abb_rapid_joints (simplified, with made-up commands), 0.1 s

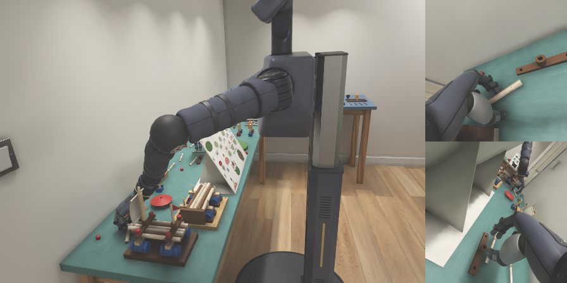R joints 57 59 -80 70 131 -70 -102, 487 -329 76, -1 18 -98, -6 98 18, 28, tips 15 25 125, 24 68 125, 7 68 125, -10 40 66, -21 39 60. L joints 80 46 -124 93 30 -51 108, 562 301 15, 0 0 -100, -92 -39 0, 36, tips 14 -20 125, 24 -71 125, 7 -71 125, -10 -40 66, -22 -39 60. Torso joints 726. Base. Camera 31 1064 620, 25 -91 -33, -97 -24 -7
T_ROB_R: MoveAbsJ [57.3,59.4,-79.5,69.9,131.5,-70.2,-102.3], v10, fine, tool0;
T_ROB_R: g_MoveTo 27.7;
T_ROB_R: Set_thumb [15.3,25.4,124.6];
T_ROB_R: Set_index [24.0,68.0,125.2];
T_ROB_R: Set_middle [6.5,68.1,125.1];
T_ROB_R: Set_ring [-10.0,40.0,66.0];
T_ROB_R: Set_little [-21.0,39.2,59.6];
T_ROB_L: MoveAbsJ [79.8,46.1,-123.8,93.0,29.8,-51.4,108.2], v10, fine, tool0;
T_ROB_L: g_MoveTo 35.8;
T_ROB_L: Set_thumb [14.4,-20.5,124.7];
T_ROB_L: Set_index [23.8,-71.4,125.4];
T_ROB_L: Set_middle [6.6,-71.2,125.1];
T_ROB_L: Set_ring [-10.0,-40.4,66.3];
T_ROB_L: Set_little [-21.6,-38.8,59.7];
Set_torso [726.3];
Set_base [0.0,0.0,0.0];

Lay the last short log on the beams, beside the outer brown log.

T_ROB_R: MoveAbsJ [57.4,59.3,-79.6,69.7,131.4,-70.2,-102.3], v10, fine, tool0;
T_ROB_R: Set_thumb [15.4,25.1,124.7];
T_ROB_R: Set_index [24.0,67.8,125.2];
T_ROB_R: Set_ring [-10.0,40.1,65.5];
T_ROB_R: Set_little [-20.7,39.2,59.6];
T_ROB_L: MoveAbsJ [79.5,45.9,-123.8,92.5,29.6,-51.2,108.3], v20, fine, tool0;
T_ROB_L: g_MoveTo 25.8;
T_ROB_L: Set_thumb [15.4,-26.5,124.7];
T_ROB_L: Set_index [23.8,-66.4,125.4];
T_ROB_L: Set_middle [6.6,-67.0,125.1];
T_ROB_L: Set_ring [-10.1,-39.7,65.9];
T_ROB_L: Set_little [-21.4,-38.8,59.7];
